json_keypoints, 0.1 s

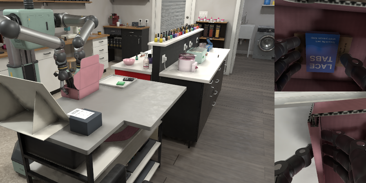R 489 -154 45, 17 0 -99, 0 100 0, 4, tips 0 -13 145, 23 9 147, 0 8 145, -23 9 146. L 499 -24 32, 1 0 -100, -1 100 0, 62, tips 0 41 145, 23 -38 146, 0 -39 147, -23 -38 147. Base. Camera 1508 -1204 588, -41 84 -36, 90 44 1
{"right": {"points": [469.6, -153.9, 163.7, 489.5, -165.3, 45.3, 489.4, -141.7, 45.4], "thumb": [0.0, -12.9, 144.8], "index": [23.0, 8.7, 146.6], "middle": [0.0, 8.4, 145.4], "ring": [-23.0, 8.9, 146.1]}, "left": {"points": [498.5, -23.9, 152.3, 498.9, 16.7, 32.2, 499.6, -65.0, 32.3], "thumb": [0.0, 40.8, 145.2], "index": [23.0, -38.4, 146.3], "middle": [0.0, -38.6, 146.7], "ring": [-23.0, -38.3, 147.0]}, "base": [0.0, 0.0, 0.000]}

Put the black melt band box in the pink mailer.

{"right": {"points": [469.7, -153.7, 163.8, 489.6, -163.5, 45.4, 489.5, -143.5, 45.5], "thumb": [0.0, 6.7, 135.4], "index": [23.0, -0.1, 143.4], "middle": [0.0, -7.6, 137.4], "ring": [-23.0, 0.5, 142.9]}, "left": {"points": [498.3, -22.1, 167.3, 498.6, 18.8, 47.3, 499.4, -63.6, 47.4], "thumb": [0.0, 41.6, 145.2], "index": [23.0, -38.9, 146.3], "middle": [0.0, -39.4, 146.7], "ring": [-23.0, -38.7, 147.0]}, "base": [0.1, 0.1, 0.000]}
